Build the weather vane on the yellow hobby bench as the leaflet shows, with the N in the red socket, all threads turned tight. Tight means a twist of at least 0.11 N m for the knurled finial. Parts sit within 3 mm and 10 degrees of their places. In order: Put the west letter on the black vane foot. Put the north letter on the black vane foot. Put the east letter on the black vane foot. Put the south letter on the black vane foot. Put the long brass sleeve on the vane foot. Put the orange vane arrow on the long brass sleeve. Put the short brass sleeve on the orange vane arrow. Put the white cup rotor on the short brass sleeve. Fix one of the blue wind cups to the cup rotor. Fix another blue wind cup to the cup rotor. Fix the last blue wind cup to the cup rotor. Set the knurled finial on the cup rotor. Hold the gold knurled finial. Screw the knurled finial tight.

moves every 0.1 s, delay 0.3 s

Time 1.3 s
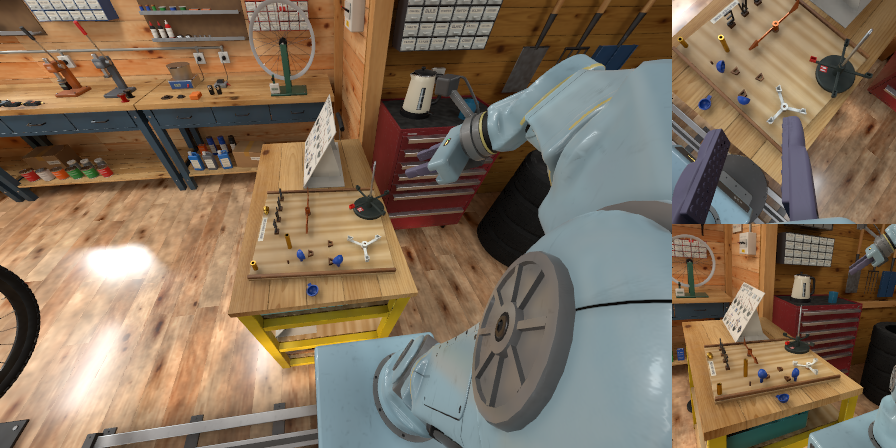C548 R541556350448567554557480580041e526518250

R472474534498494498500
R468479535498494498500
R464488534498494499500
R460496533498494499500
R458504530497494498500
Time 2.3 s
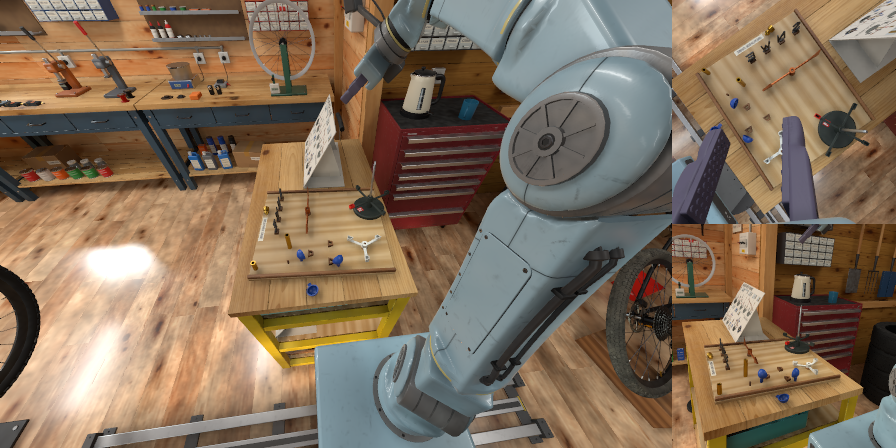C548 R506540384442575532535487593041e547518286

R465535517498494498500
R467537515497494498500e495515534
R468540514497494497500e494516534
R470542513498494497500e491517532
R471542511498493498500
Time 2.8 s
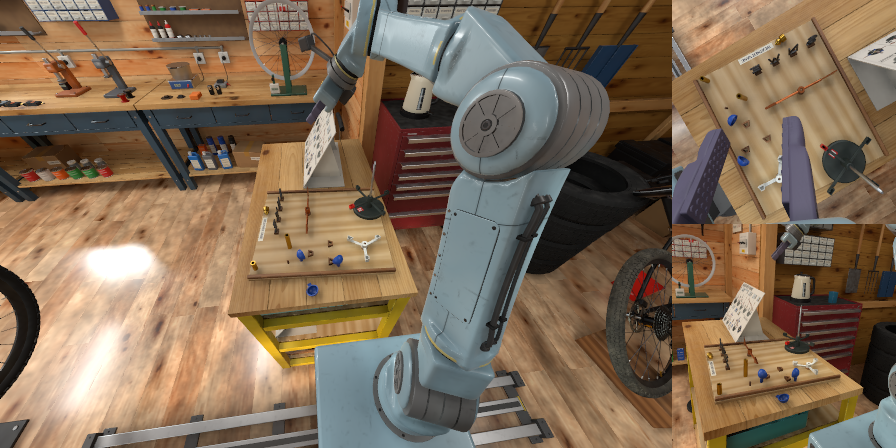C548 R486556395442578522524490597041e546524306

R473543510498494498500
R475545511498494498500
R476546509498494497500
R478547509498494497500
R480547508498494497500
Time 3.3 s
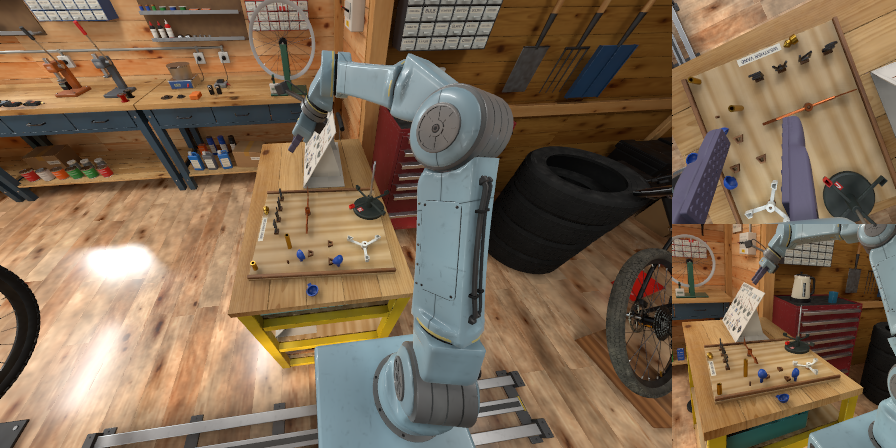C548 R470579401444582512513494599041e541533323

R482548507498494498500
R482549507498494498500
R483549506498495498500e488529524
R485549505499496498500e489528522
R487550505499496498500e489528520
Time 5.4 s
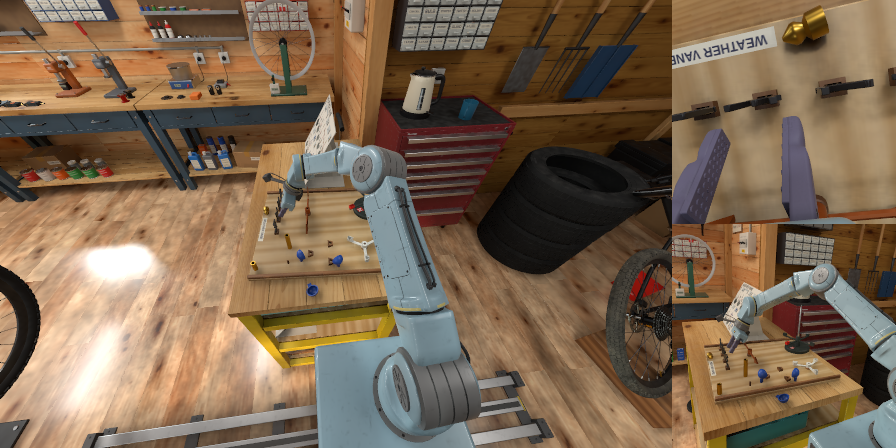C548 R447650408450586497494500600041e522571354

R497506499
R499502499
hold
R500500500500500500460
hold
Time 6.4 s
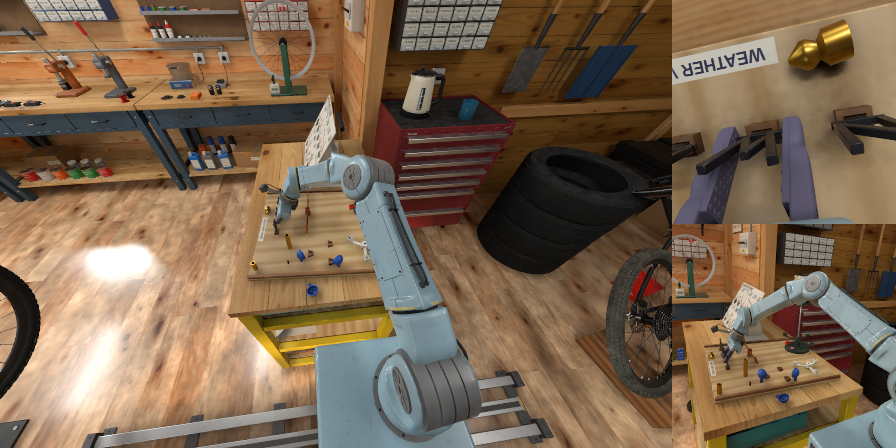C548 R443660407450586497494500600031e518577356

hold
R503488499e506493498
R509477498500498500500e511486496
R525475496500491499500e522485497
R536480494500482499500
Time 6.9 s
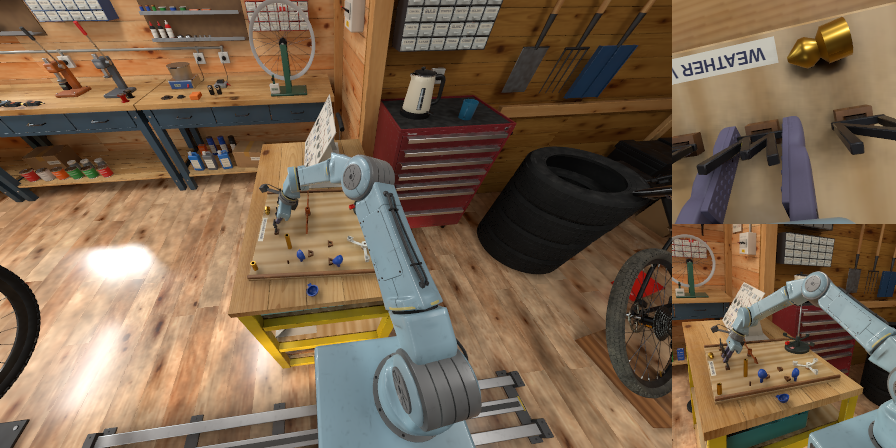C548 R443659407450586497494500600031e518577356

R537487494500474500500
R532491493499469500500
R528494494499468500500
R528494494500467500500
R528495494500467499500
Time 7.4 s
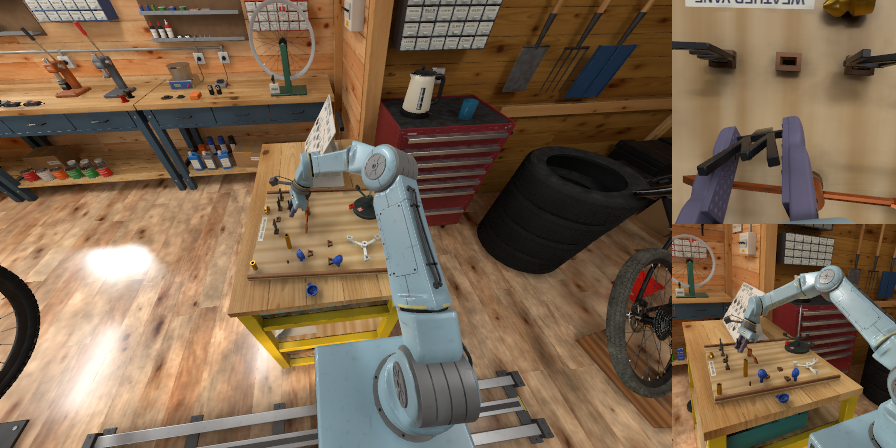C548 R457648404453587483465499594031e530571355

R528496495499467499500
R528496495499467499500
R528496495500467500500
R528496495500467500500
R529496496500466499500e497502501
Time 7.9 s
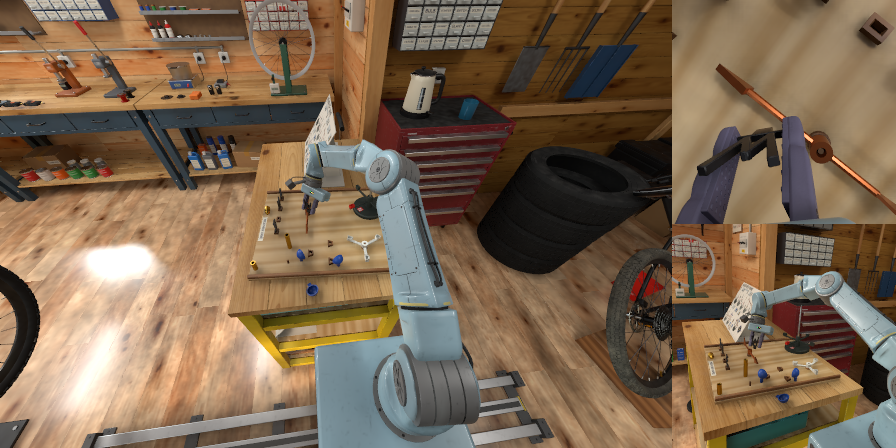C548 R473645401472587459418500557031e533576358

R529496496499467499500
R530496496499467499500
R529496497500467499500
R528497498500467500500
R529497498500467500500
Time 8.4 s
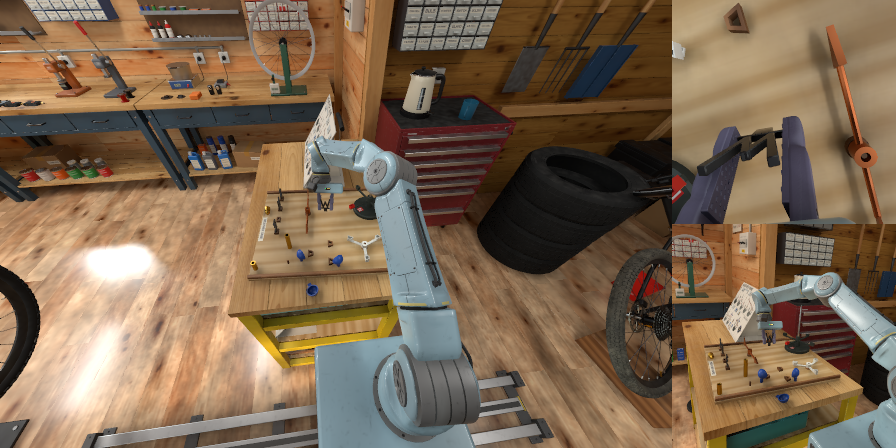C548 R489643398501587450400500499031e532577358

R529496498500467499500
R529496498500467499500
R529497499500467500500e513482491
R528497499500467500500e516481490
R528496500500468500500e516480489
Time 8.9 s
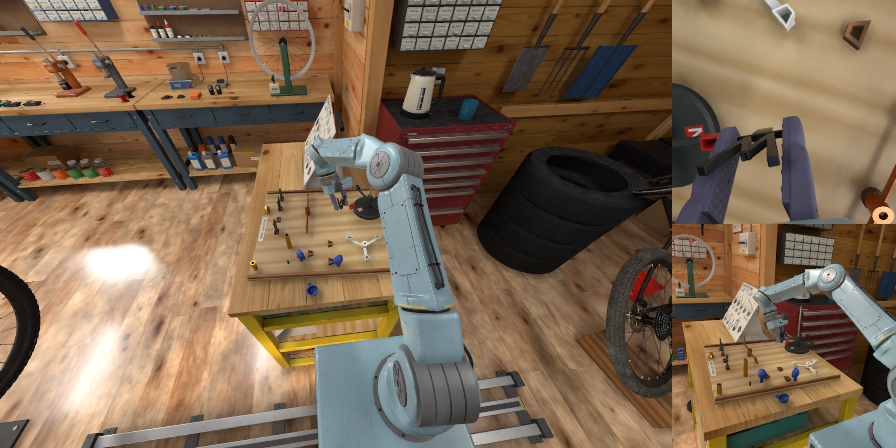C548 R504641397530587460419500441031e532570355

R527496500500468499500e516479487
R527497500500468500500e519479486
R526498500500468500500e521479485
R526498500500468500500e522480484
R526498500500468500500e524481482
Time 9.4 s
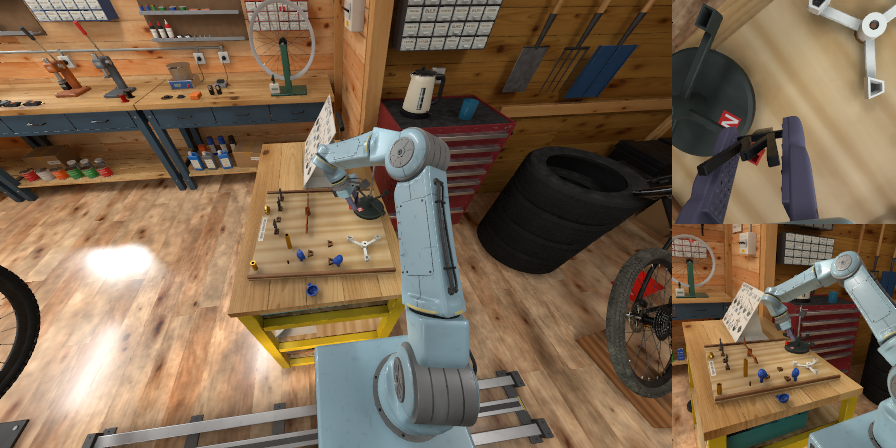C548 R520639397548586484468500405031e540559349

R526498499500468500500e526482481
R531499499500469500500
R534501499500473500500
R530504499500483500500
R523506499500492500500
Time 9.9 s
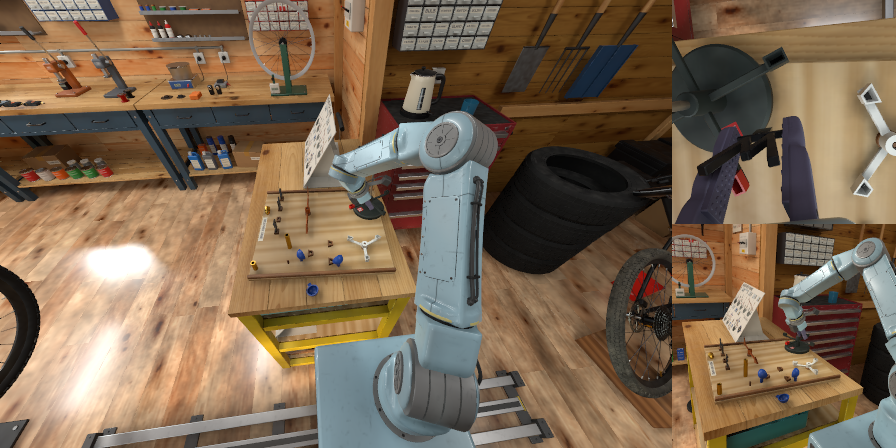C548 R534638397548586514529500404031e553549340

R513505500
hold
hold
hold
hold
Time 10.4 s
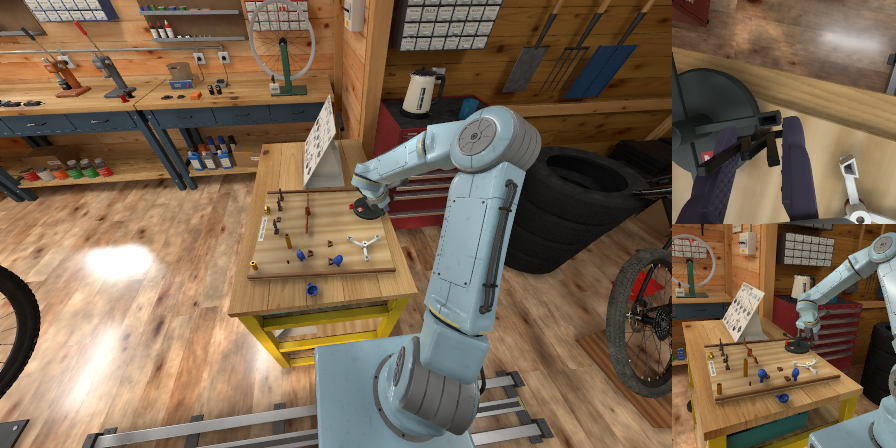C548 R546640397544586525549500413031e563544334

R501502500
R502504501500501501500
R502505501
R502505501
R501505501
R501504501
R500503501
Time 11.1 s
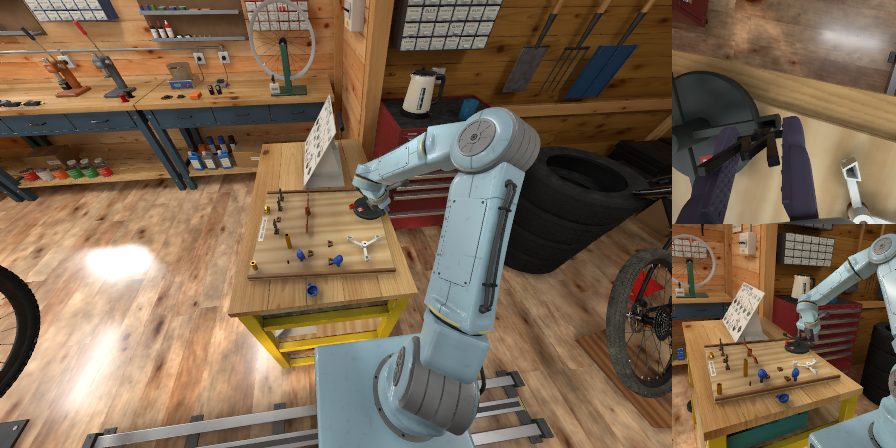C548 R547642397543587524548500413031e564545334

R500503500
R500505500499500500500
R500506500
R500506500
R500506500
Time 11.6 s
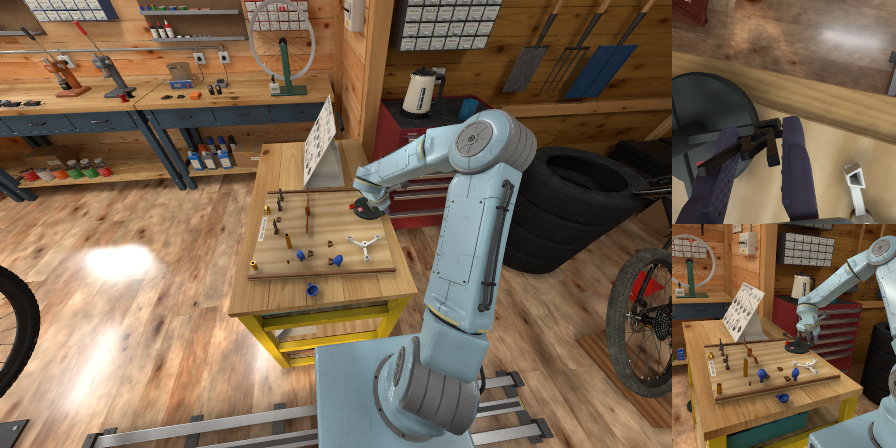C548 R547644397543587524548500413031e564547335

R500505500e504505503
R500504500
hold
hold
R500500500500500500500
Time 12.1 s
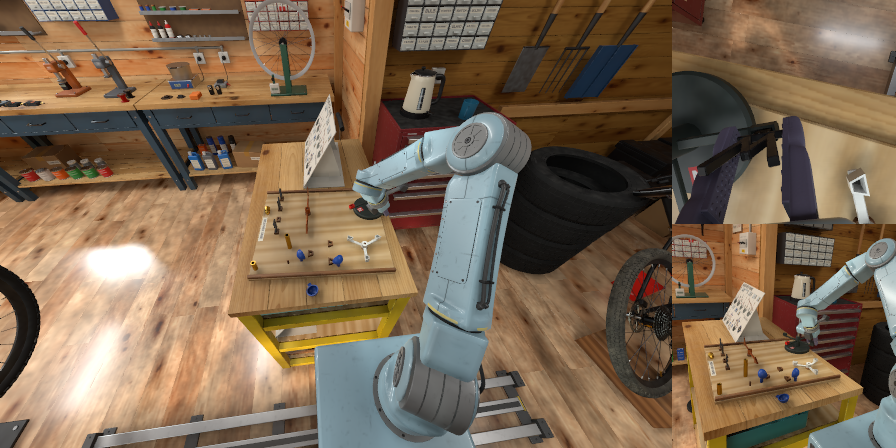C548 R547647397543587524548500413031e564549337

hold
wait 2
R500500500500500500510
R500500500500500500508
hold
hold
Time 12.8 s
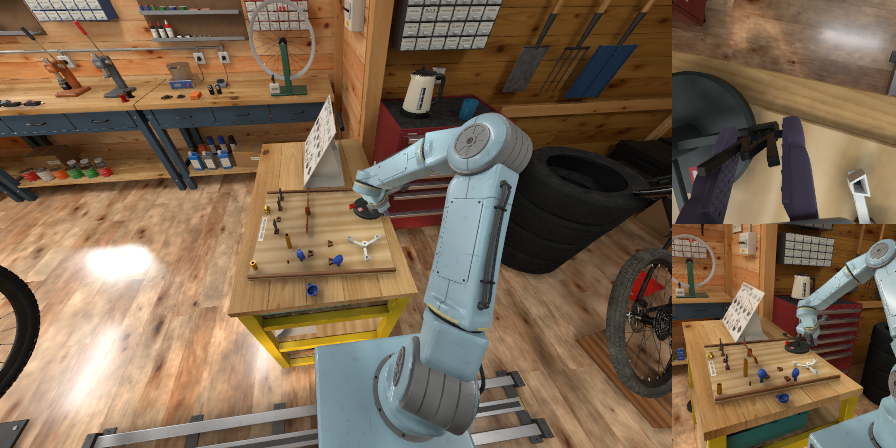C548 R547647397543587524548500412031e565549337

hold
R500501499
R500500497
R496491495
R490480494
R480473494
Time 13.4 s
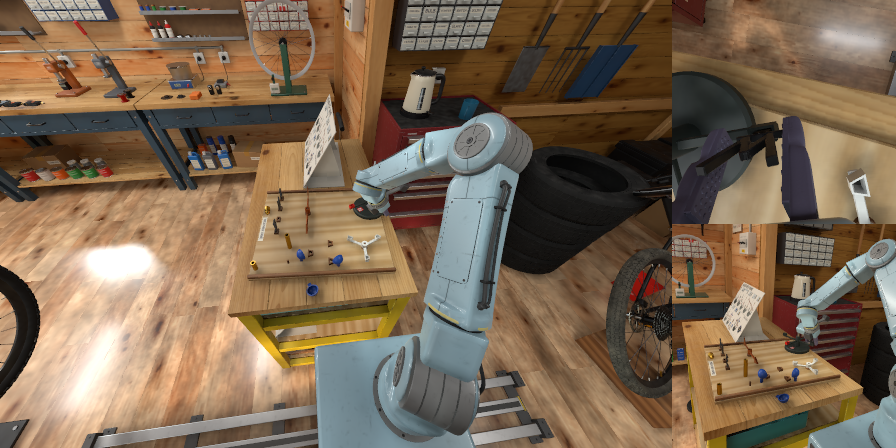C548 R547647397543587524548500412039e565549337

R472473495500499500481
R462481501500495500500e483495499
R454490506499490500500e480503508
R450498511499485500500e478507512
R448500511500481500500e478508512
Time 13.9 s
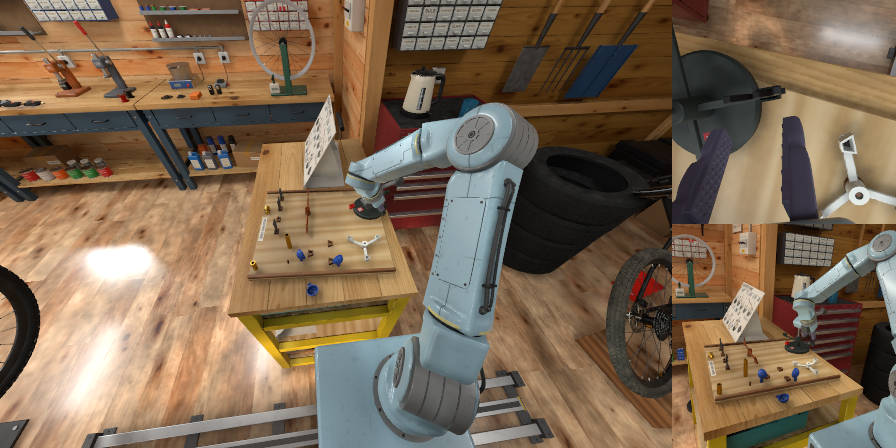C548 R539637394543587525549500413037e560542332

R449502511501480500500e479510512
R450503512501480500500e479511512
R448503513501479499500e478512512
R448503513501479499500e478513512
R449504512500480500500e479515512
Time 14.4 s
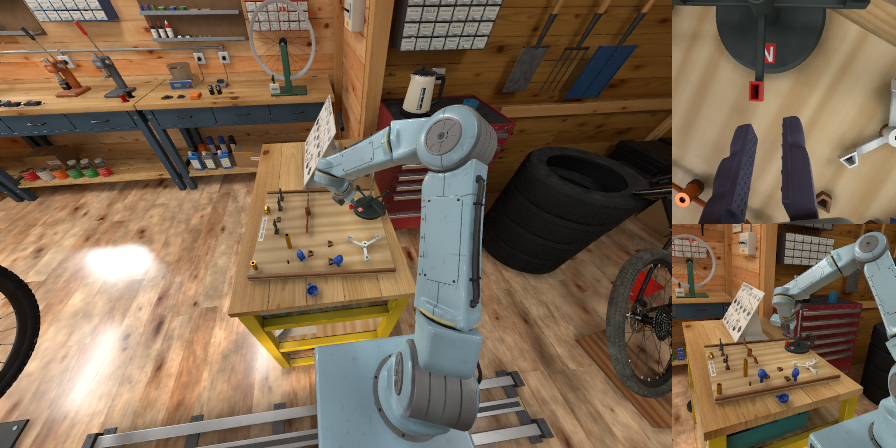C548 R513635399535587535572500430020e549546338

R450504512500480500500e479516512
R449505512501479500500e478517512
R448505512501479501500e478518512
R450506513501480501500e478520512
R450508513501480500500e477522511
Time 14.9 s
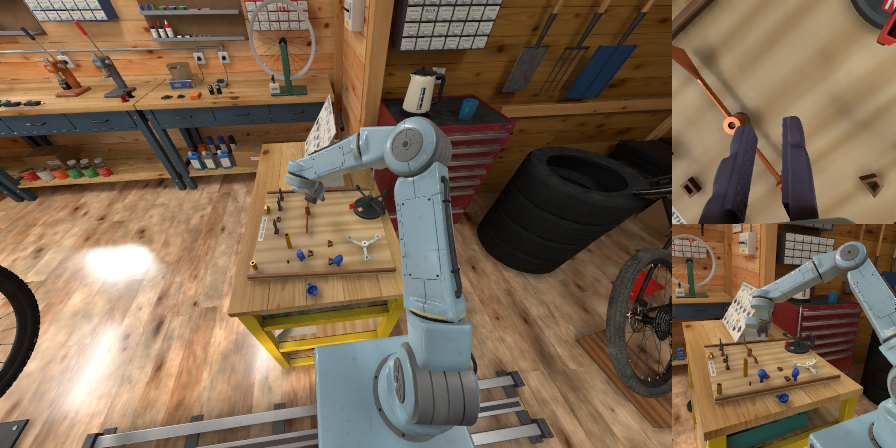C548 R485636406520586546593499462020e536553344

R452509512501483500500e475524510
R456510511500487500500e475525509
R467511510500492500500
R480511507
R491507504
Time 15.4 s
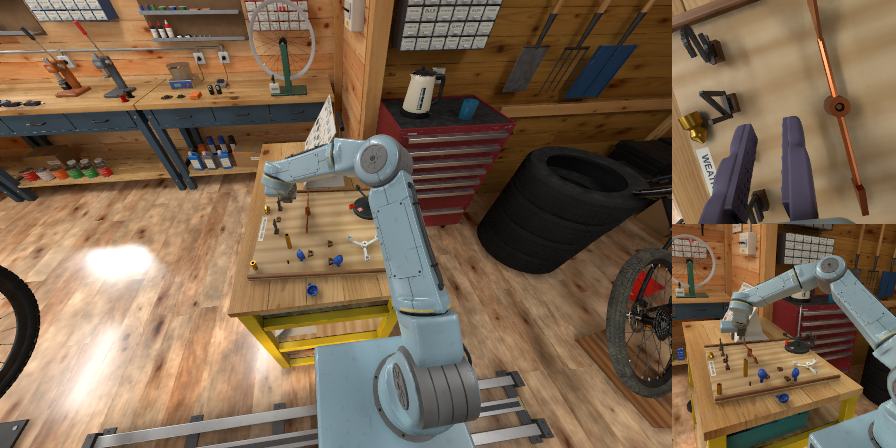C548 R457640413501586551600500498020e523565350

hold
hold
hold
R496509502
R493518504
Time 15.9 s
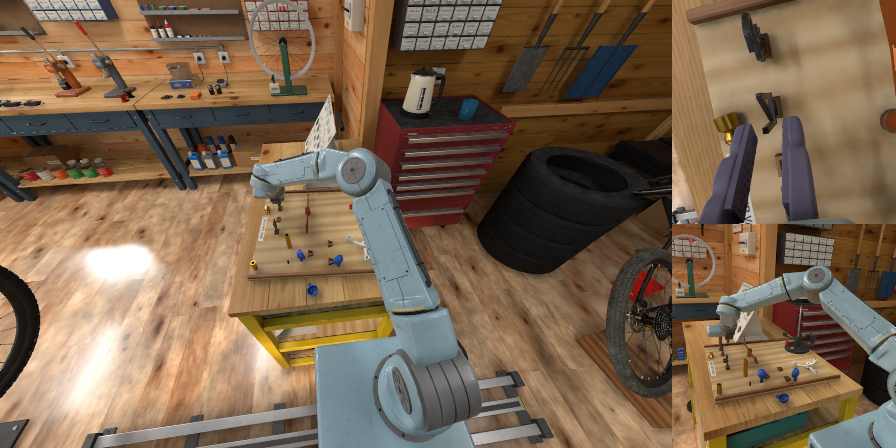C548 R447645416498586551600499505020e516572353

R493523507
R495521508
R496516508
R496511506
R498504503
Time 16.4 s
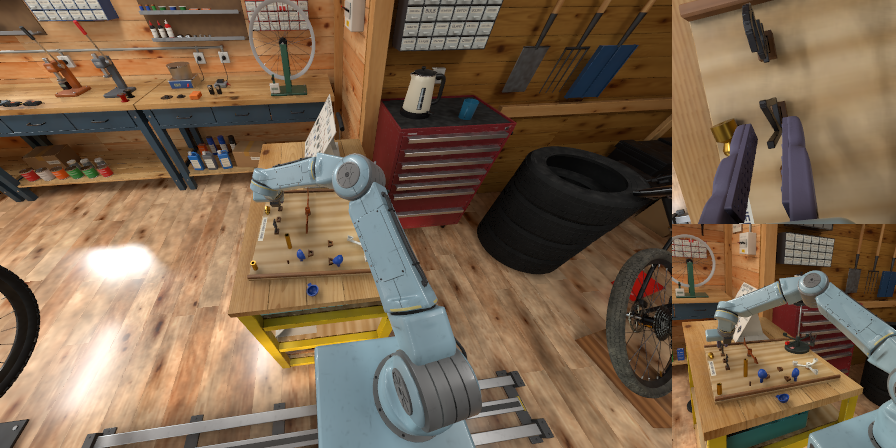C548 R445651418498586551600500505020e513577354

hold
R500500500
R500500500500501501480
hold
R500500500500500500500
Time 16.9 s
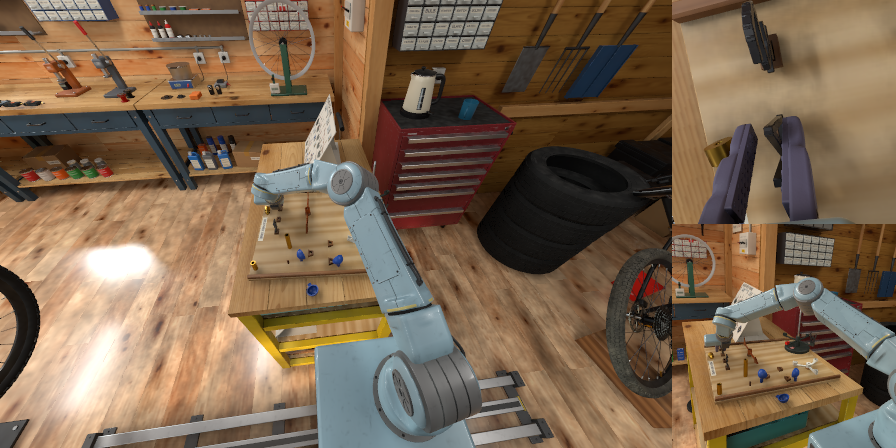C548 R444656420498586551600499505020e510582355

hold
hold
hold
hold
hold
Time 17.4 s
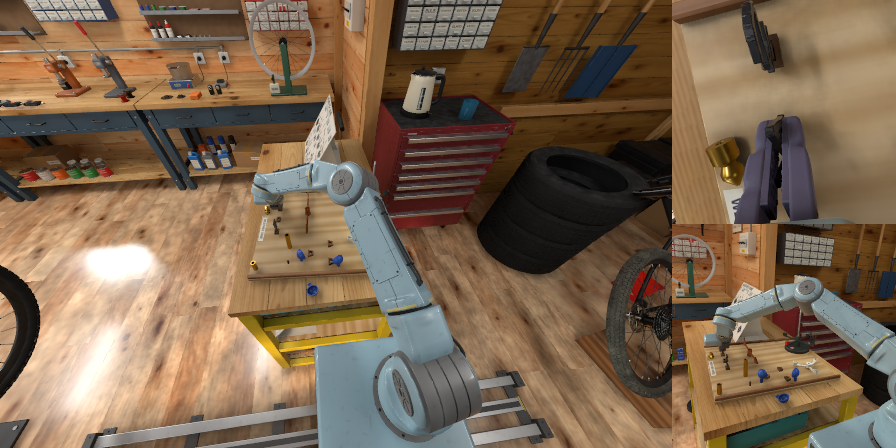C548 R444656420498586551600500505004e510582355

R503489500
R507478499500501500500e509487498
R522472496500506500500e517478496
R536475493500512500500e522471493
R545481491500519499500e522471492
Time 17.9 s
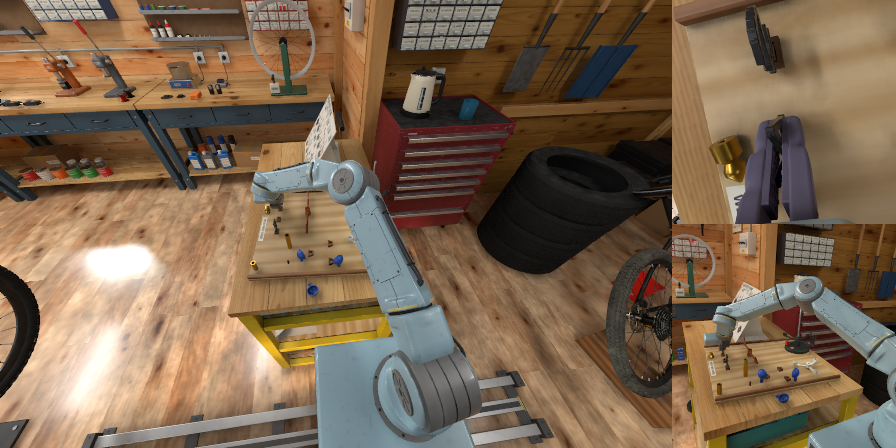C548 R444653420497586551600500505004e511581355

R549484490500525500500e519474491
R550488490500528500500e517477491
R551489489500528500500e517479491
R551490489500528500500e517481491
R552492489499528500500e518484492
